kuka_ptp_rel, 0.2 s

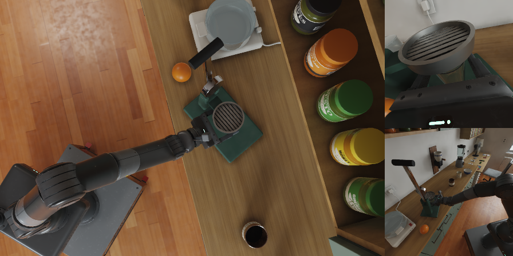R joints 30 32 -6 108 -6 -35 7, 682 -424 98, 82 -51 -26, -53 -85 1, 87. Camera 482 -384 1383, 9 4 -100, 50 -86 1

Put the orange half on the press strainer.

PTP_REL {A1 -0.06, A2 0.03, A3 -0.03, A4 0.01, A5 0.05, A6 -0.03, A7 -0.02}
GRIP(90.4)
